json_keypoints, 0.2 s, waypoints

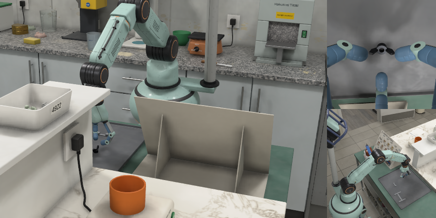R 583 -42 39, 0 0 -100, -83 56 0, 40, tips 0 -28 133, 24 14 133, -24 14 133. Base. Camera 1974 621 741, -90 -27 -35, -30 95 3
{"arm": {"points": [583.3, -41.9, 158.8, 607.5, -58.5, 38.7, 558.0, -25.0, 39.0], "thumb": [0.0, -28.2, 132.8], "index": [23.9, 14.1, 132.7], "middle": [-23.9, 14.0, 132.8]}, "base": [0.0, 0.0, 0.000]}

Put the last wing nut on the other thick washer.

{"arm": {"points": [582.7, -41.3, 157.7, 607.5, -58.3, 37.7, 557.9, -24.7, 37.7], "thumb": [0.0, -28.1, 132.5], "index": [24.3, 14.3, 132.9], "middle": [-24.4, 14.2, 133.1]}, "base": [0.0, -0.1, 0.000]}
